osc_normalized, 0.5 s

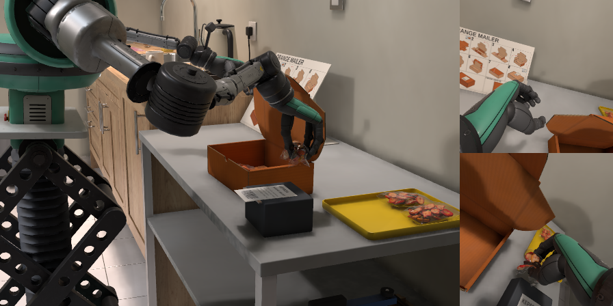R 523 -183 908, 0 0 -100, 100 5 0, 13, tips 15 30 125, 21 58 126, 4 58 126, -13 53 122, -27 54 109. L 580 270 986, 32 -70 -64, -91 -41 -1, 30, tips 15 -25 124, 21 -69 125, 4 -69 125, -12 -70 121, -27 -72 109. Base. Camera -42 -1318 1249, 32 91 -26, 94 -33 0

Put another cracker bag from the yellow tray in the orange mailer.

[-0.061, 0.661, -0.071, -0.001, -0.004, 0.027, 0.83, 0.001, 0.009, 0.004, 0.000, 0.000, 0.000, 0.000, -0.012, -0.004, -0.006, -0.013, 0.002, 0.000, -0.006, 0.000, 0.000, 0.000, 0.000, 0.000, 0.000, 0.000, 0.38, 0.000, 0.000, 0.000, 0.000, 0.000, 0.000, 0.000, 0.000, 0.000, 0.000, 0.000, 0.000, 0.000, 0.000, 0.000, 0.000, 0.000, 0.000]
